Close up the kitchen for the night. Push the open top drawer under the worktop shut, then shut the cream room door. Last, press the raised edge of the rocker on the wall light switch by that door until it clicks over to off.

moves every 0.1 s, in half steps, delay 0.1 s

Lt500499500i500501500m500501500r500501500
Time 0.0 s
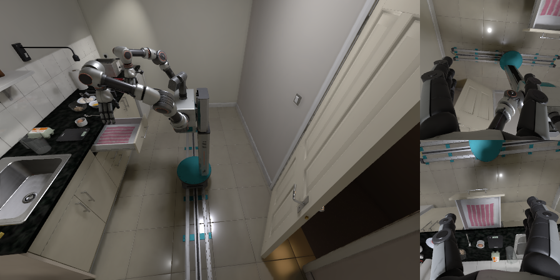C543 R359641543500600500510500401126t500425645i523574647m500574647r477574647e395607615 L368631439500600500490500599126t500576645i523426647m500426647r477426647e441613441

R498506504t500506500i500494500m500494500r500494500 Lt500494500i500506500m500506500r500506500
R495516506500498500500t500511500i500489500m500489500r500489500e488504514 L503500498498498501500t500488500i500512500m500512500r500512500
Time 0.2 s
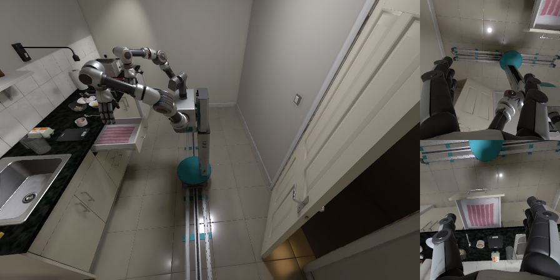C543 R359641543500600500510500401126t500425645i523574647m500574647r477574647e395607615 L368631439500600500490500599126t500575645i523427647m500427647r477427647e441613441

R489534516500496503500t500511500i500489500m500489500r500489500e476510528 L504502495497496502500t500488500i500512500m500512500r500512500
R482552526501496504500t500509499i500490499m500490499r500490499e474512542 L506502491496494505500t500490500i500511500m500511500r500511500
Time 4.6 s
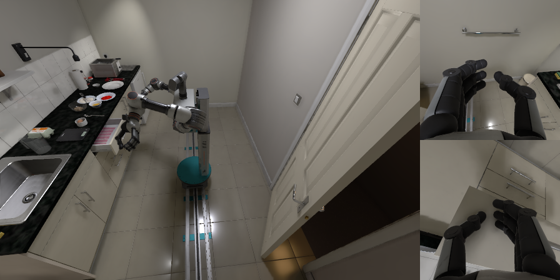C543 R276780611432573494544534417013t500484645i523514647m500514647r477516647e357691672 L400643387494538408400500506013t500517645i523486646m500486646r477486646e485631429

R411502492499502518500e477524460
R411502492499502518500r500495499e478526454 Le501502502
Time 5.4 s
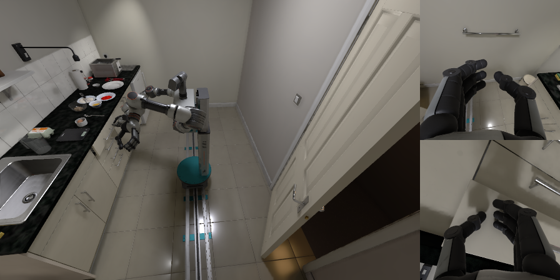C543 R238781607415553493534542416013t500484645i523514647m500514647r477512646e348703650 L400644387495537407400500505013t500517645i523486646m500486646r477486646e484631429

R458500497500500510500r500499500
R469500499499500506500r500501500
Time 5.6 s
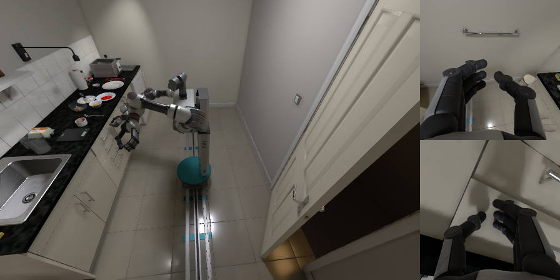C543 R232780607413549493532544416013t500484645i523514647m500514647r477511646e347706644 L400644387495537407400500505013t500517645i523486646m500486646r477486646e484631429

R483502498500500503500r500503500
R490500500500502503500r500504502
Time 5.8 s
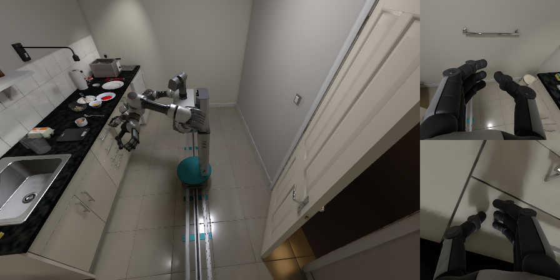C543 R230780607413548492531544416013t500484645i523514647m500514647r477511645e346708640 L400644387495537407400500505013t500517645i523486646m500486646r477486646e484631429

Rr500503502
Rr500504503
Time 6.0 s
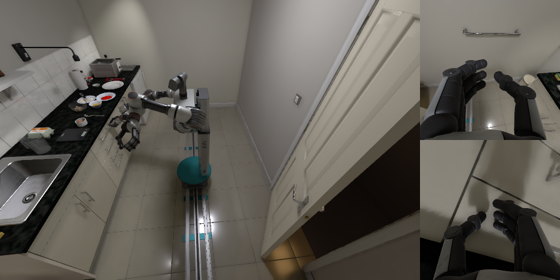C543 R230780607412547492531544416013t500484645i523514647m500514647r477512644e346709639 L400643387495537407400500506013t500517645i523486646m500486646r477486646e484631429

hold
hold
Rr500505504
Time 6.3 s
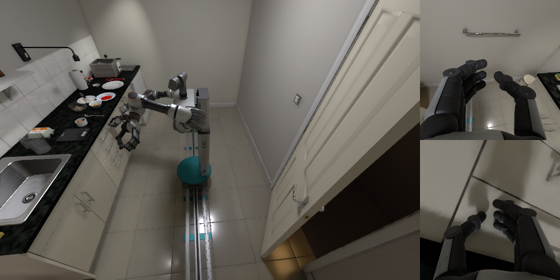C543 R230780607412547492531544416013t500484645i523514647m500514647r477513645e346709640 L400643387495537407400500506013t500517645i523486646m500486646r477486646e484631429

L493502498
hold
Rr500506504
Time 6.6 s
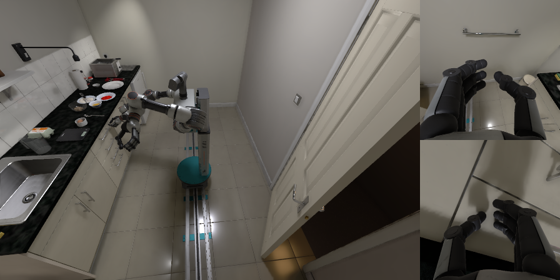C543 R230780607412547492531544416013t500484645i523514647m500514647r477513645e346709640 L400643387495537407400500506013t500517645i523486646m500486646r477486646e484631429

L494502499
Rr500507505
R493502498t500496500i500504500m500504500r500511505
R503500498500502497500t500491500i500510500m500510500r500519504
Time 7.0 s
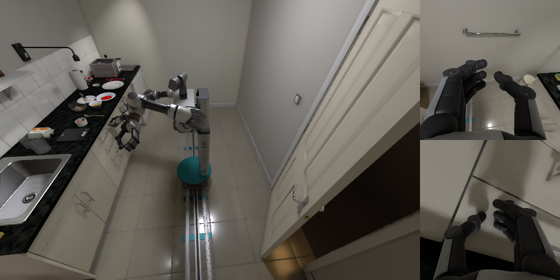C543 R230780607412547492531544416013t500484645i523514647m500514647r477513645e346709640 L400643387495537407400500506013t500517645i523486646m500486646r477486646e484631429

R519500498501502494500t500486500i500515500m500515500r500527503
R547502502501502492500t500482500i500518500m500518500r500526499
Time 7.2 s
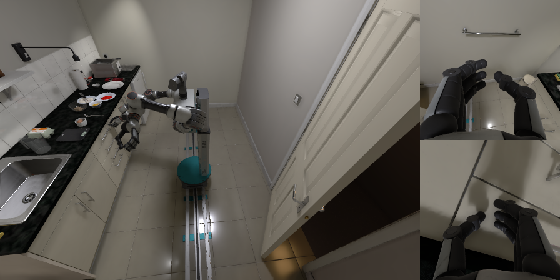C543 R231780607412547492531544416019t500481645i523517647m500517647r477519648e346709641 L400644387495537407400500505013t500517645i523486646m500486646r477486646e484631429

R574494509501500492500t500480500i500519500m500519500r500516497e518468577
R596490510502500489500t500480500i500519500m500519500r500511498e523464583
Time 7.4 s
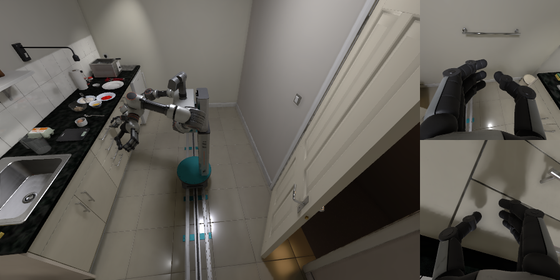C543 R235781607413549493532543416037t500472645i523527647m500527647r477536649e347707646 L399644386495537407400500505013t500517645i523486646m500486646r477486646e484631429

R607492509501500484500t500480500i500519500m500519500r500511499e528466584
R609496508501500484500t500480500i500519500m500519500r500514500e530472573
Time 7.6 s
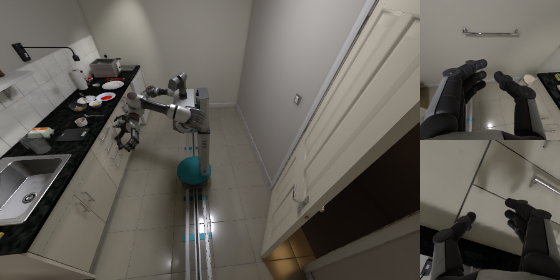C543 R245779608415552493533543416059t500461645i523538647m500538647r477543647e350703655 L399644387495537407400500506013t500517645i523486646m500486646r477486646e484631429

R606494508501500484500t500479500i500519500m500519500r500517500e530474563
R597494509500500487500t500478500i500516500m500516500r500518500e528476554
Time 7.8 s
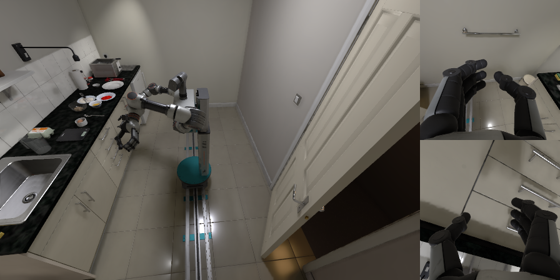C543 R257779609418557493536541416081t500451645i523550647m500550647r477550647e353700664 L399644387495537407400500506013t500517645i523486646m500486646r477486646e484631429

R582496508502500489500t500481500i500517500m500517500r500517500e524484542
R556496505501500492500t500488500i500510500m500510500r500509500e517486530
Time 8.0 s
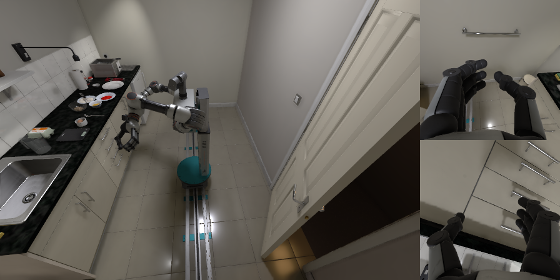C543 R268778610421561493537540416105t500438646i523561647m500561647r477561648e356698670 L399644387495537407400500506013t500517645i523486646m500486646r477486646e484631429

R534498502501500494500i500508499m500508499r500507499
R516502501t500496499
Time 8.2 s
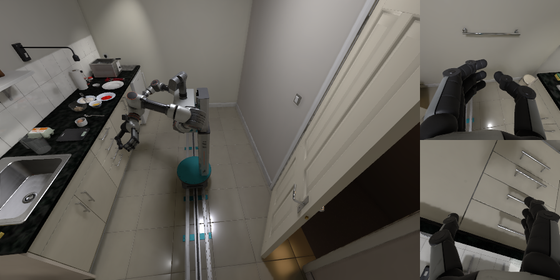C543 R274778611423563494538539416124t500428646i523570647m500570647r477571647e358696673 L399644387495537407400500506013t500517645i523486646m500486646r477486646e484631429

hold
hold
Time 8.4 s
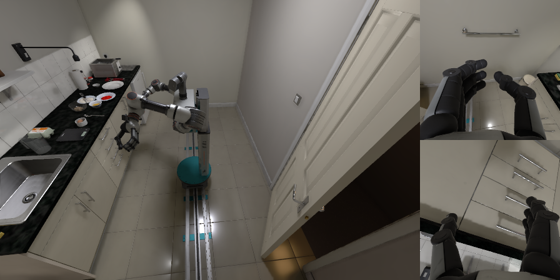C543 R276778611423564494539539416126t500427646i523572647m500572647r477573647e359696674 L399644387495537407400500506013t500517645i523486646m500486646r477486646e484631429

Ri500501500m500501500
hold
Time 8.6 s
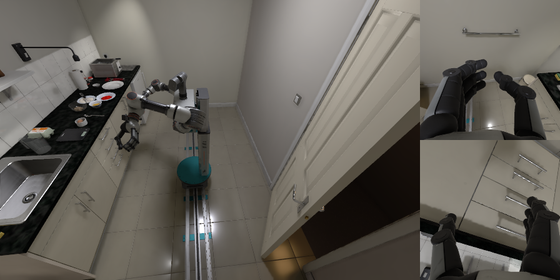C543 R276778611424564494539539416126t500425645i523573646m500573646r477574647e359696674 L399644387495537407400500506013t500517645i523486646m500486646r477486646e484631429

B500501504
B500503511
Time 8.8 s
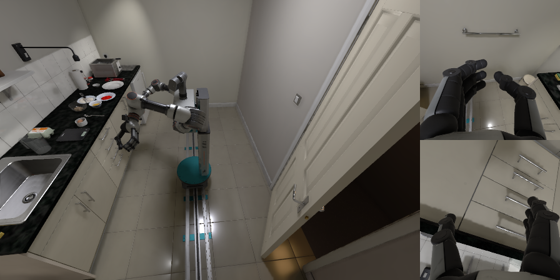C543 R276778611424564494539539416126t500424645i523574646m500574646r477574647e359696674 L399644387495537407400500505013t500517645i523486646m500486646r477486646e484631429

R502498499 B500506518
B500508525
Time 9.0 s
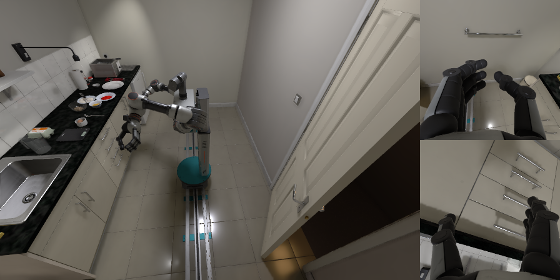C543 R275778606424564492541538417126t500424645i523574646m500574646r477574647e357696672 L403643385497537407400500503013t500517645i523486646m500486646r477486646e486631429

B500510532
B501512539
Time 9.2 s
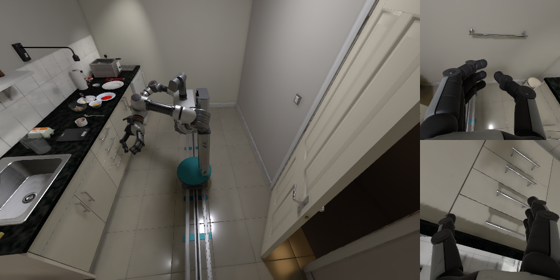C543 R274778596424564489544538419126t500424645i523574646m500574646r477574647e354696667 L410644381501537407400500499013t500517645i523486646m500486646r477486646e491631428

R500500500 B501515545
B501517551
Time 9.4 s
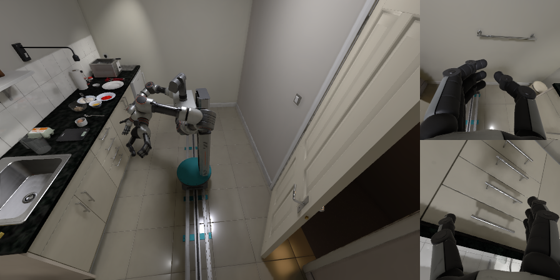C543 R272778582425564484549538422126t500424645i523574646m500574646r477574647e347696658 L422644375507537407400500493013t500517645i523486646m500486646r477486646e498631428

L503502498 B503519556
B505521561
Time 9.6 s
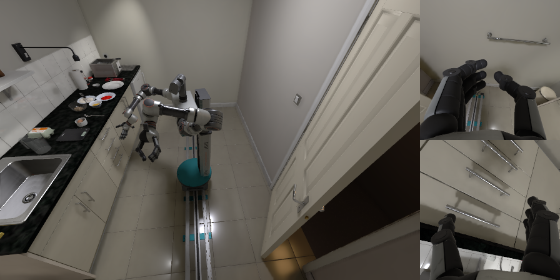C543 R271778562426564478555538426126t500424645i523574646m500574646r477574647e340696645 L437644369514537408401500485013t500517645i523486646m500486646r477486646e509631427

B506523566
B506525570
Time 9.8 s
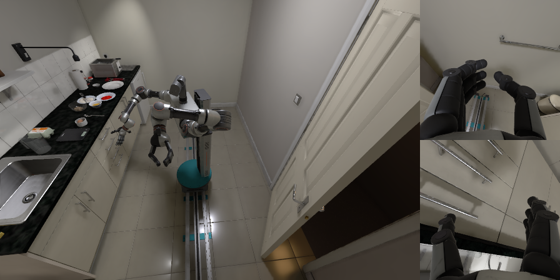C543 R270778539429564471562538432126t500424645i523574646m500574646r477574647e332696629 L455644362523537410403500476013t500517645i523486646m500486646r477486646e520632428

B508527573
B512528577
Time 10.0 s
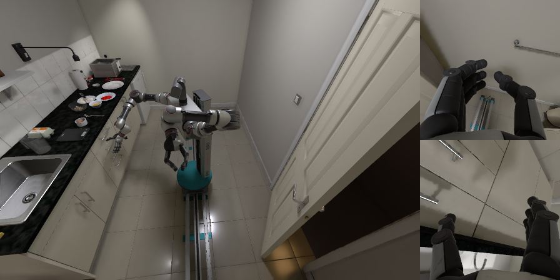C543 R273778512433564464569538439126t500424645i523574646m500574646r477574647e325696609 L475644357532537413406500465013t500517645i523486646m500486646r477486646e533632429

B514528580
B515528581
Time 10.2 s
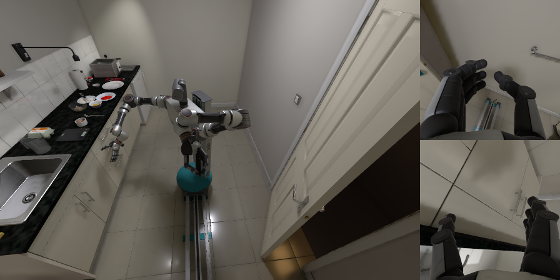C543 R278778483437564456576539448126t500424645i523574646m500574646r477574647e318696586 L498644353543537417411500454013t500517645i523486646m500486646r477486646e546632431

B517528582
B519527583
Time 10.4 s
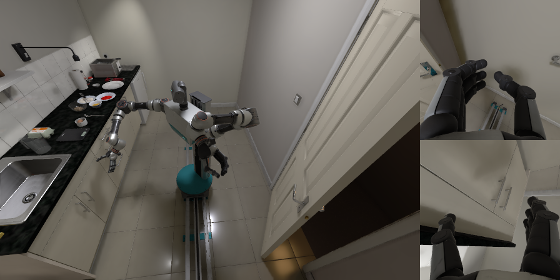C543 R286778453443564449582538458126t500424645i523574646m500574646r477574647e314696560 L521644351553537423418500443013t500517645i523486646m500486646r477486646e559632436

B521525583
B523524582
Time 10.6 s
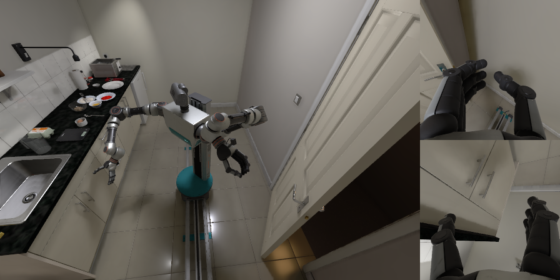C543 R298778424450564442587539469126t500424645i523574646m500574646r477574647e312696534 L544644353562537431425500433013t500517645i523486646m500486646r477486646e571632441

B524522581
B524520580
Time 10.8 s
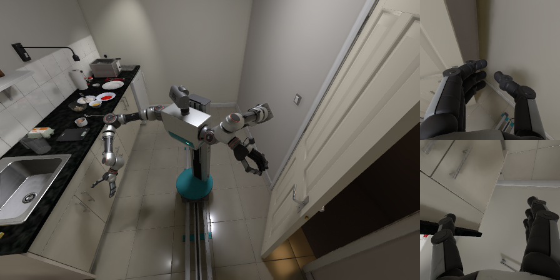C543 R312778396458564436590539480126t500424645i523574646m500574646r477574647e312696507 L564644357570537439434500424013t500517645i523486646m500486646r477486646e580632448

B523518577
B523515574
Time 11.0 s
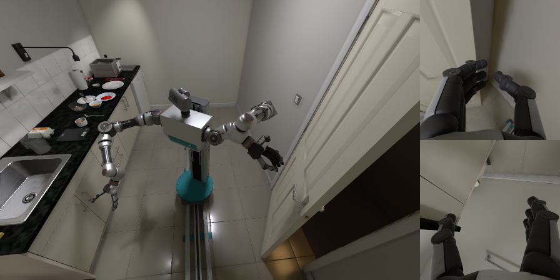C543 R327778371466564431592538491126t500424645i523574646m500574646r477574647e314696481 L583644363577537448444500417013t500517645i523486646m500486646r477486646e588632456

B523512570
B522510566
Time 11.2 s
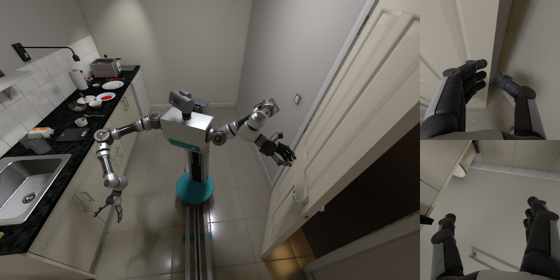C543 R344778351474564428592539501126t500424645i523574646m500574646r477574647e319696458 L599644371582537457454500411013t500517645i523486646m500486646r477486646e594632464

B520508562
B518507557
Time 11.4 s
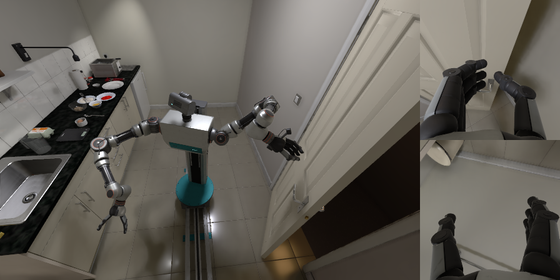C543 R359778334481564426592539510126t500424645i523574646m500574646r477574647e324696437 L611644380586537465463500407013t500517645i523486646m500486646r477486646e597632472

B516506551
B514504545
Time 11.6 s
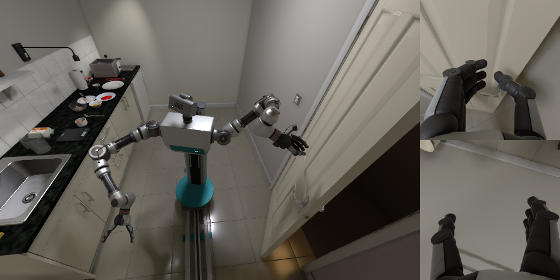C543 R374778322488564424590539518126t500424645i523574646m500574646r477574647e330696420 L621644388589537473471500404013t500517645i523486646m500486646r477486646e599632479

B512502539
B510501532
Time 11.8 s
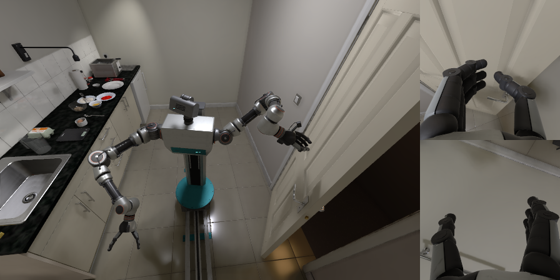C543 R386778313493564424589539524126t500424645i523574646m500574646r477574647e336696408 L627644396590537479477500403013t500517645i523486646m500486646r477486646e600632485

B507501525
B505501518
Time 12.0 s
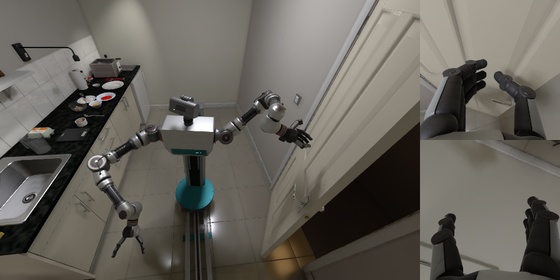C543 R393778307496564423588539528126t500424645i523574646m500574646r477574647e340696399 L631644401591537483482500402013t500517645i523486646m500486646r477486646e600632490

B503501512
hold
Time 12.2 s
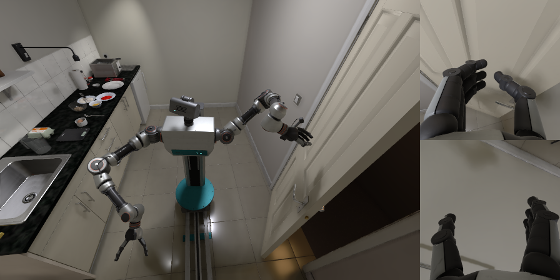C543 R398778304498564423587539530126t500424645i523574646m500574646r477574647e343696394 L633644404592537485484500401013t500517645i523486646m500486646r477486646e600631492

hold
hold
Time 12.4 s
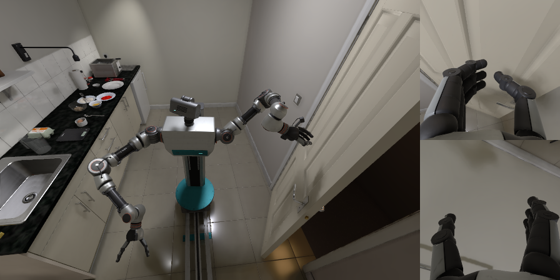C543 R399778304499564423587539531126t500424645i523574646m500574646r477574647e344696392 L634644405592537486485500401013t500517645i523486646m500486646r477486646e600631493

hold
hold
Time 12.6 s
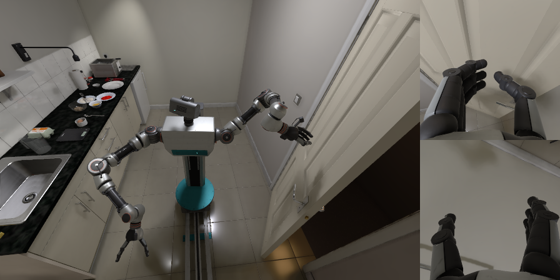C543 R399778304499564423587538531126t500424645i523574646m500574646r477574647e344696392 L633644405592537486485500401013t500517645i523486646m500486646r477486646e600631493

hold
hold
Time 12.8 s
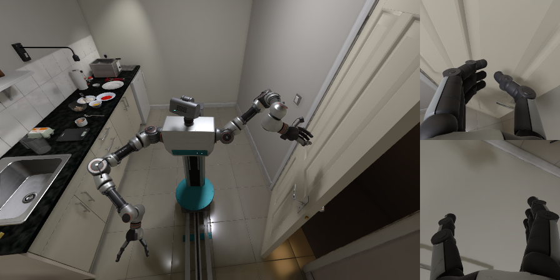C543 R399778304499564423587539531126t500424645i523574646m500574646r477574647e343696392 L634644405592537486485500401013t500517645i523486646m500486646r477486646e600631493

hold
L509500496
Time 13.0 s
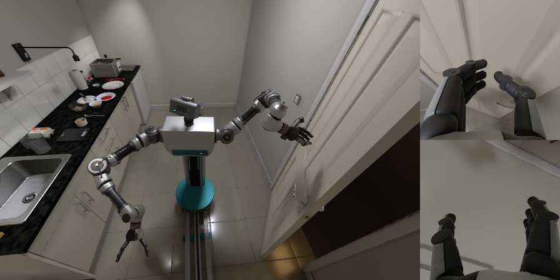C543 R399778304499564423587539531126t500424645i523574646m500574646r477574647e344696392 L634644405592537486485500401013t500517645i523486646m500486646r477486646e600631493

L522500489
L540500477
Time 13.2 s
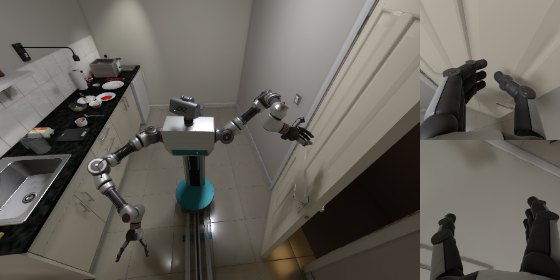C543 R399778304499564423587539531126t500424645i523574646m500574646r477574647e344696392 L635644404592537486485500401013t500517645i523486646m500486646r477486646e600632493

L556500468
L565500463500502500500
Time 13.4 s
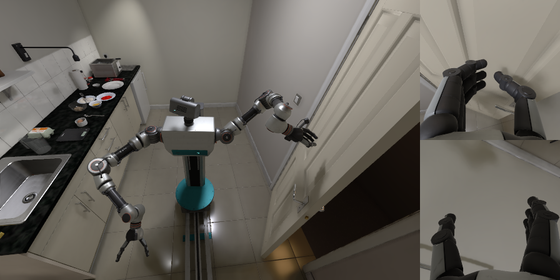C543 R399778304499564423587539531126t500424645i523574646m500574646r477574647e344696392 L640644401592538486485500401013t500517645i523486646m500486646r477486646e601632491

L568498464
L560500470499502496500
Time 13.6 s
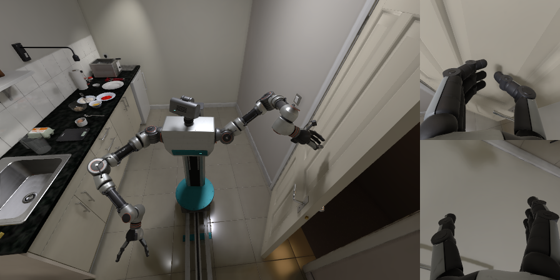C543 R399778304499564423587539531126t500424645i523574646m500574646r477574647e344696392 L647644397591538486484500401013t500517645i523486646m500486646r477486646e603633488

L549500475498502494500
L548498477498500491500
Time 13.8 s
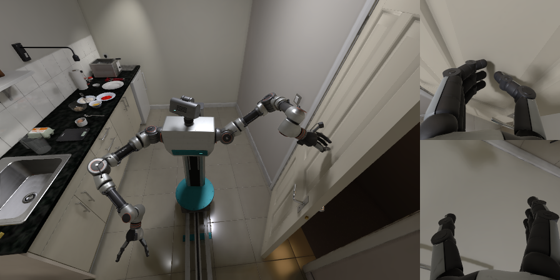C543 R399778304499564423587539531126t500424645i523574646m500574646r477574647e344696392 L654644394592537485484500401012t500516645i523486646m500486646r477486646e605634485

L558500477498500491500
L568504474498502491500i500500501
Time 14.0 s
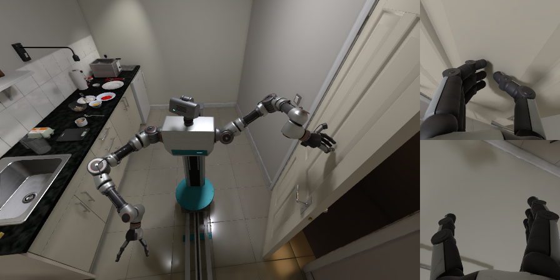C543 R398778304499564423587538531126t500424645i523574646m500574646r477574647e344696392 L658643392593533485484500401012t500515644i523485646m500486646r477486646e606635483

L573504475497502490500
L572504476499500488500
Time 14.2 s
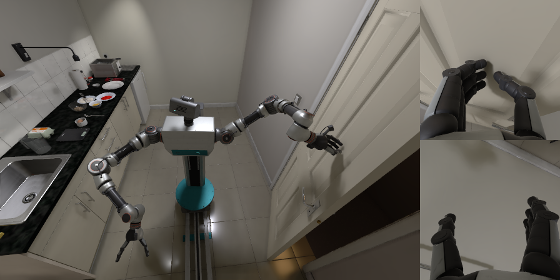C543 R399778304499564423587539531126t500424645i523574646m500574646r477574647e344696392 L666643389594530485484500401012t500516645i523485646m500486646r477486646e607636481

L568502477499500488500
L567500479498502487500
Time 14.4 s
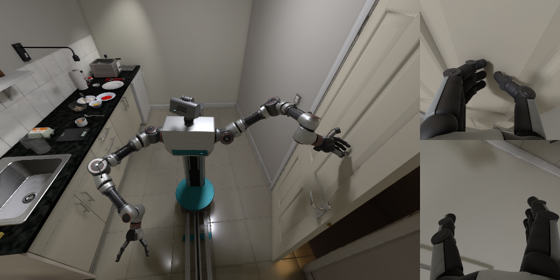C543 R399778304499564423587539531126t500424645i523574646m500574646r477574647e344696392 L674644387595527485484500401012t500516645i523485647m500486646r477486646e609637479

L568500484498502487500
L569502485496500488500
